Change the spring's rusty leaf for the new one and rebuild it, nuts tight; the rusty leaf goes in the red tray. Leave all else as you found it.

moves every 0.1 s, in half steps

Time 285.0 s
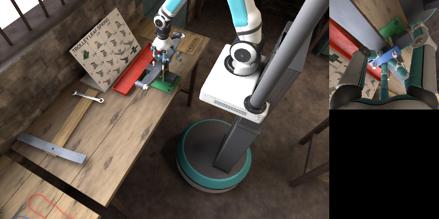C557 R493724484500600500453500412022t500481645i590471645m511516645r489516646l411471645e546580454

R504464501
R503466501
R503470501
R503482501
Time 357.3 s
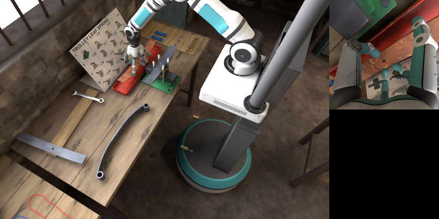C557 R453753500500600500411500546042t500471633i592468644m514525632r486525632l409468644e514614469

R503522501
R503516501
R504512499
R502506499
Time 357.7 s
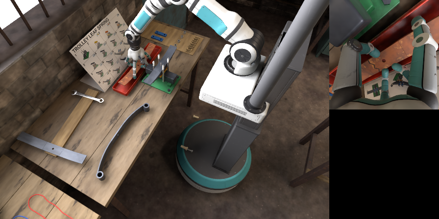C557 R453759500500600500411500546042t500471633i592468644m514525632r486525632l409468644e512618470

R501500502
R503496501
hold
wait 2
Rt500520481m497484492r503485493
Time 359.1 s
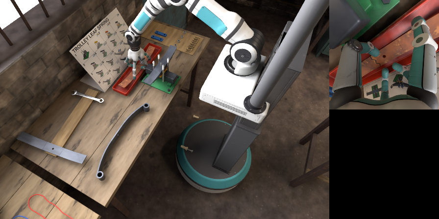C557 R453759500500600500411500546046t500469635i593468643m516527633r484527633l408468643e512619470

Rt500498500i513497492l487497492
Rt500498499i512498492l488498492
Rt500499499i508498494m501500501r499500501l492498494
Ri505499496
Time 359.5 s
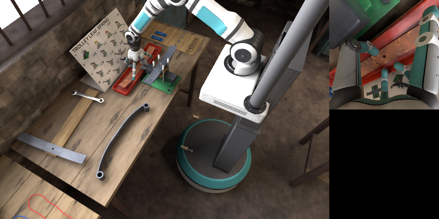C557 R453759500500600500411500546051t500467635i608464634m519528635r481528635l393465634e512619470

Rt500500499l497499497
Rt500499500m501500500r499500500
R504498501i501500499
Rt500498501r499501500
Ri501500499
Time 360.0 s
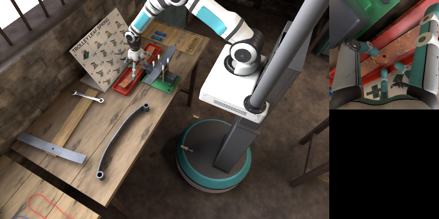C557 R453759500500600500411500546051t500467635i609464633m520528635r480528635l390464631e512619470

Ri503499497
hold
R504488501t500494503m502503503r498503504l499500500
R504472501t500492506m504505508r496505508l498500499
R504452499t500490509i504499496m504505509r496506510l498500499
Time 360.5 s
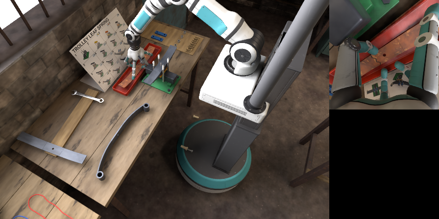C557 R453757501500600500411500546058t500464638i609464633m522530638r478531639l388463630e513617470

R504434499t500491507m504506508r495506508l499500499
R503418501t500496505m503504505
R501404502
R510396503l498499498
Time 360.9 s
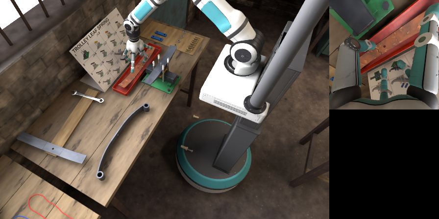C557 R453740500499600500411500546074t500455646i609464632m526536647r473537646l389464631e519606467

R525398504499502498500t500500501l497499497
R550414510497506497500
R577438516495508498500
R598462520492510496500
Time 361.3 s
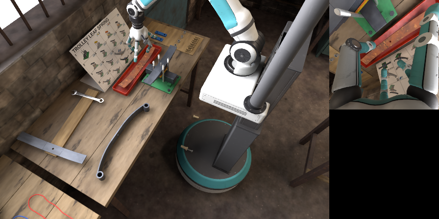C557 R463722502500600498413501549074t500455647i609464632m527537647r473537647l388464630e531593464

R605482521492510496500
R607494523492510496500
R609498522492512496500
R606498521494512496500
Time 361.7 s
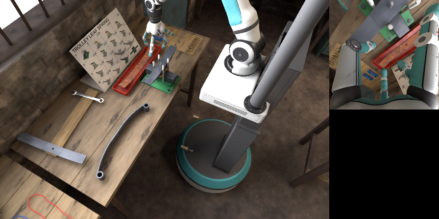C557 R486719507502600492417506556074t500455647i609464632m526537647r473537647l388464630e543586466

R606498521494510496500
R606500521492510496500
R608500520492512496500
R608498520492512496500
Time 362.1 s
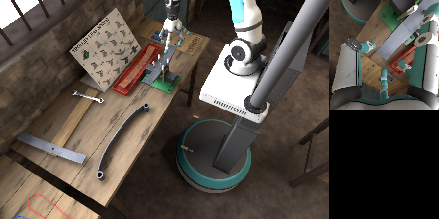C557 R510719511503599487422511562074t500455647i609464632m526537647r473537647l388464630e553582467

R606498521492510496500
R606500519494510496500
R606500519494510496500
R608498520492510496500
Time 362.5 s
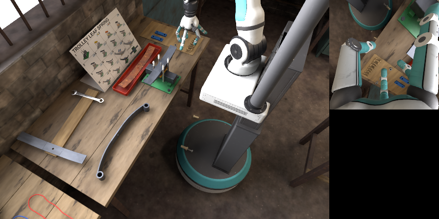C557 R533719515504598481428516568074t500455647i609464632m526537647r473537647l388464630e563580469

R608498520492512496500
R606500521493512498500
R606500521493510498500
R608500520492510496500
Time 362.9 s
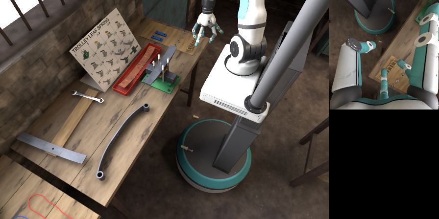C557 R557719519502597475434520573074t500455647i609464632m526537647r473537647l388464630e572580473

R608500520492510496500
R606500521495510498500
R606500521493510498500
R606508521493510498500
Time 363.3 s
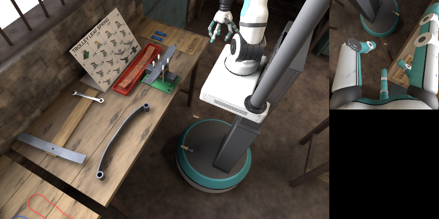C557 R580720523500595469440525576074t500455647i609464632m526537647r473537647l388464630e581582477

R602522520493510498500
R587540519495508498500
R564560514497506497500
R536564507497504497500
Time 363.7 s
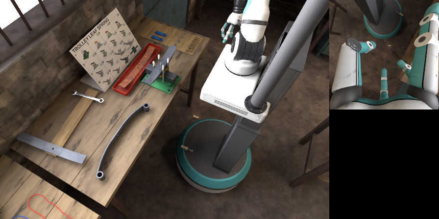C557 R599728527498594465446529579074t500455647i609464632m526537647r473537647l388464630e590589487

R513552502
R502532499
R497512499
hold
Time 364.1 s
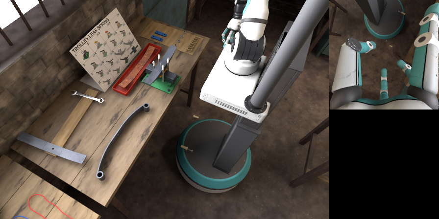C557 R601736527499593464447530579074t500455647i609464632m526537647r473537647l388464630e592594493

R499498498
hold
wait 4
R497498497
hold
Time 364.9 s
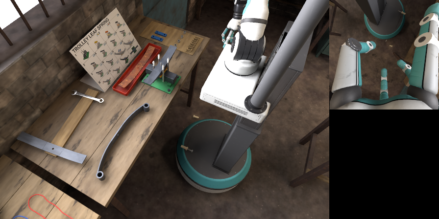C557 R601736527499593464447530579074t500455647i609464632m526537647r473537647l388464630e592593493

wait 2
Rt500497501m501502501r499502501
Rt500487503m508510503r493510503
Rt500472504m517523503r485521503
Rt500465501m522530500r478530500
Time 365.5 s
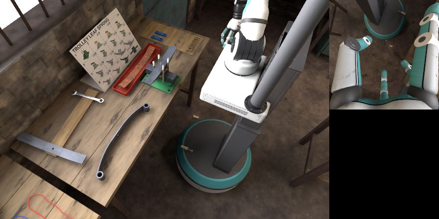C557 R601736527499593464447530579110t500436651i609464632m537551651r464550650l388464630e592593493

Rt500470497m519527496r480527497
Rt500481496
Rt500489497
Rm502503499
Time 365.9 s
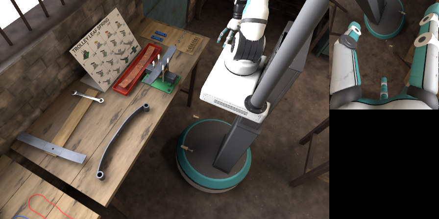C557 R601736527499593464447530579158t500410647i609464632m552572647r447572647l388464630e592593493

hold
Rt500501500 B499500500
B491500500
B476500500
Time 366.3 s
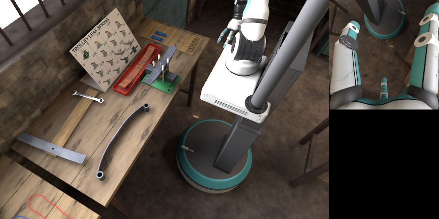C557 R602736526499593464447530579158t500410647i609464632m553573646r447572647l388464630e593593492

R504498494 B461500500
B452500500
B449500500
B454500500
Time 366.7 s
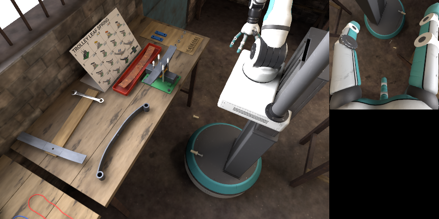C557 R622736516499593464447530579158t500410647i609464632m553573646r447572647l388464630e610593483

B466500500
B483500500
hold
hold
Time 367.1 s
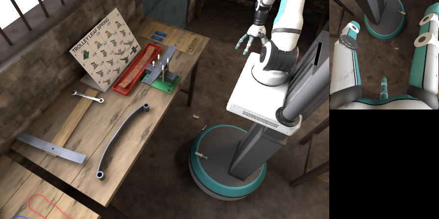C557 R627736513499593464447530579158t500410647i609464632m553573646r447572647l388464630e618593479

hold
R505498496
hold
hold
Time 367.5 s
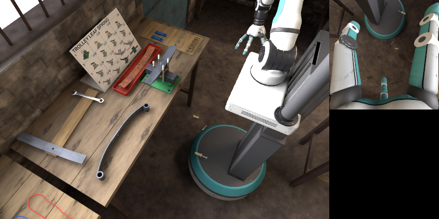C557 R628736513499593464447530579158t500410647i609464632m553573646r447572647l388464630e618593479

hold
R497500499m500499500l499500499
R486506496502496499500t500504500m498496500r502497500
R473512494503492501500t500507500m496494500r504494500
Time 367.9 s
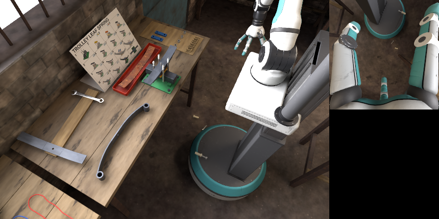C557 R625737513500594465445529578158t500412647i609464632m551570647r448571647l389464631e618593479

R455522492503486501500t500510500m494492500r506492500
R439532489505480502500t500510500m494492500r506492500
R422542482507474502500t500509500m494492500r506492500
R413546473508472504500t500507500m494491500r506491500
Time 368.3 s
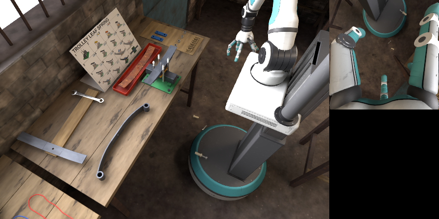C557 R611745510504595469432526569134t500425647i609464632m544561647r456560647l390464631e610595482

R408546466508470504500t500505500m493491500r507491500
R410546459508468504500t500505500m493491500r507491500
R414546451508468506500t500506500m493491500r507492500
R418544446509468508500t500507500m493491500r506491500
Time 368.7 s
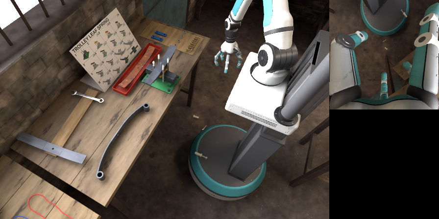C557 R591756501508597476417520552112t500432647i609464632m536550647r464550647l390464631e596599484

R422542440509466508500t500508500m493491500r506491500
R426540432508466506500t500508500m493490500r507491500
R432538424508466506500t500509500m493490500r507491500
R437536420507464508500t500508500m493490500r507490500
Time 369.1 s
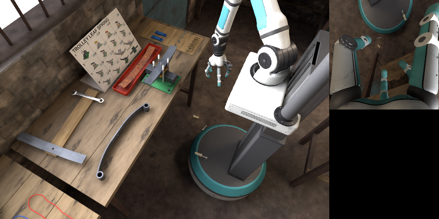C557 R575765486510598484405514529087t500442647i609464632m528539647r471540647l390464631e579603482

R445534413507462508500t500508500m493490500r507490500
R452530409507460508500t500509500m497495500r507491500
R456528407505458509500t500510500m497495500r503495500
R460528408505458509500t500511500m498497500r503496500
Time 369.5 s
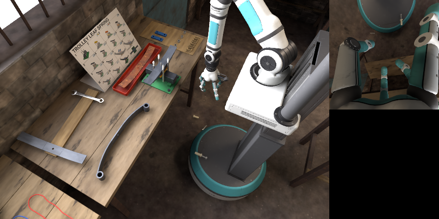C557 R563772467508599492400508498066t500453647i609464632m523531647r478531647l390464631e560608474

R466526412504458507500t500512500
R472524419504456505500t500503499i503499497m498498499r502497499
R473524420502456506500t500507498i501500499m495494498r504494498l500500499
R477524419500456506500t500503500i503499497m499500500r500500499l498499498
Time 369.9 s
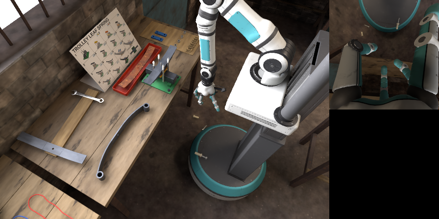C557 R556778448507600497406505466053t500462646i609465633m520527646r481526646l391465632e542614458

R483524419499456504500t500505499i503499497m498498499r501498499
R489524419499458504500t500501501i503499498m502502501r498503501l497499498
R496522421500458506500l497499497
R503522423499456504500i504499496
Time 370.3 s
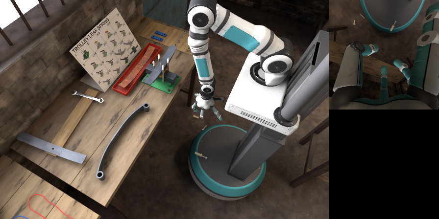C557 R553784430504600500423503437054t500464647i610464631m521528646r479528646l388464630e530621437

R510520425499456504500i503499497
R515520427499458504500
R519516439499462504500
R519512449498468505500
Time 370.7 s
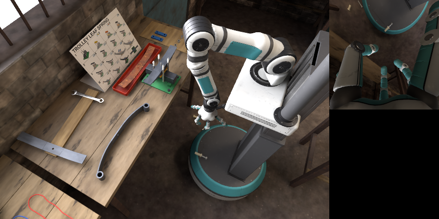C557 R556788415501600501445502416055t500464647i613463629m521528647r479529647l387463629e526627414

R516510465497478503500
R511506477498486501500
R507502489500492500500
hold
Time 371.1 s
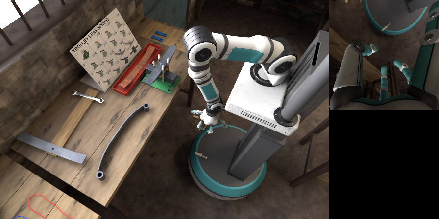C557 R558789411500600501454501411055t500464647i613463629m521528647r479529647l387463629e526630404

hold
hold
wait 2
R503500501
hold
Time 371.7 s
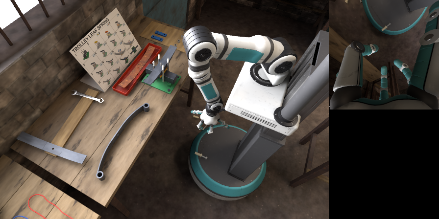C557 R558789411500600501454501411055t500464647i613463629m521528647r479529647l387463629e526630405

R503498503
hold
hold
R502500499
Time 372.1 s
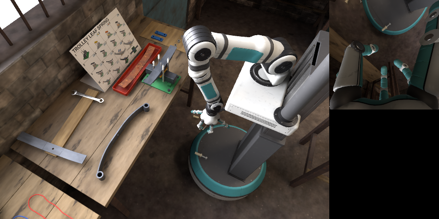C557 R558789411500600500454501411055t500464647i613463629m521528647r479529647l387463629e526630405

R502504499
R502510499e500512500
R503520501e501520502
R503528501e503528501
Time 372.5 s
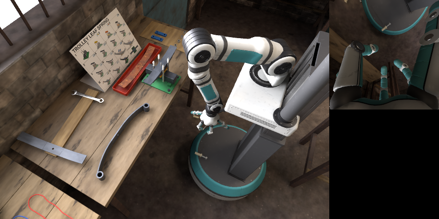C557 R558792411500600500454501411055t500464647i613463629m521528647r479529647l387463629e526633405

R503534501e502536499
R503542501e499544498
R502548499e497552499
R500550500e497552499
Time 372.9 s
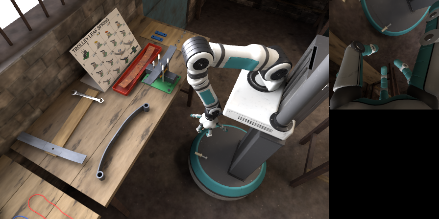C557 R558802411500600500454501411055t500464647i613463629m521528647r479529647l387463629e526643405

R503546501e498548501
R503542501e500544500
R503542501e499544498
R502540499e500540500
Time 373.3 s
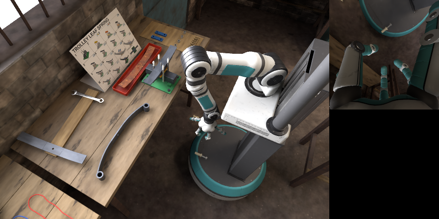C557 R558812411500600500454501411055t500464647i613463629m521528647r479529647l387463629e525653405

R502538499e500540500
R503536501e500538500
R503536501e500538500
R500536500e500538500
